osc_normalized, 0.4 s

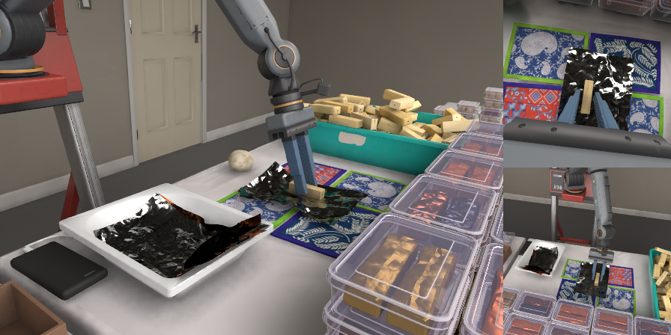R 695 261 25, 34 -2 -94, -4 -100 0, 34. Camera 1018 -476 352, -50 79 -34, 84 55 4

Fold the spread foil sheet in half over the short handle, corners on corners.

[-0.001, 0.000, 0.061, 0.000, 0.000, 0.000, 0.46]
